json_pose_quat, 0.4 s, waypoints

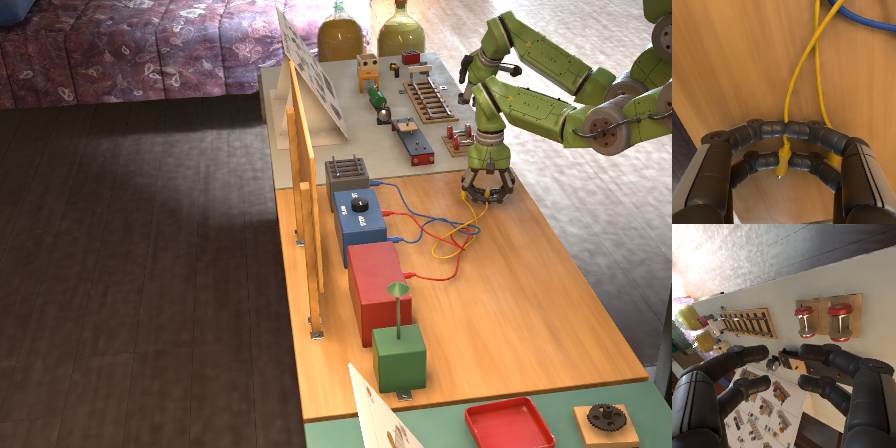R 340 -517 148, 17 -59 -79, 22 80 -55, 28, tips 18 -22 131, 18 22 130, -18 22 130, -18 -22 131. L 362 -229 0, 0 0 -100, 96 -27 0, 0, tips 19 6 130, 18 -5 130, -18 -11 129, -18 11 129. Base. Camera 853 1419 970, -7 -85 -51, -99 12 -5
{"right": {"position": [0.340, -0.517, 0.148], "rotation": [0.117, 0.081, 0.942, -0.304], "gripper": 0.028, "thumb": [0.018, -0.022, 0.131], "index": [0.018, 0.022, 0.130], "middle": [-0.018, 0.022, 0.130], "ring": [-0.018, -0.022, 0.131]}, "left": {"position": [0.362, -0.229, 0.000], "rotation": [0.002, -0.795, -0.606, 0.000], "gripper": 0.000, "thumb": [0.019, 0.006, 0.130], "index": [0.018, -0.005, 0.130], "middle": [-0.018, -0.011, 0.129], "ring": [-0.018, 0.011, 0.129]}, "base": [0.000, 0.000, 0.000]}

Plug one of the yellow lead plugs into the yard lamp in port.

{"right": {"thumb": [0.018, -0.022, 0.130]}, "left": {"position": [0.403, -0.212, 0.044], "rotation": [-0.029, -0.763, -0.645, -0.039], "thumb": [0.018, -0.009, 0.118], "index": [0.018, 0.020, 0.110], "middle": [-0.018, 0.013, 0.112], "ring": [-0.018, -0.013, 0.112]}}
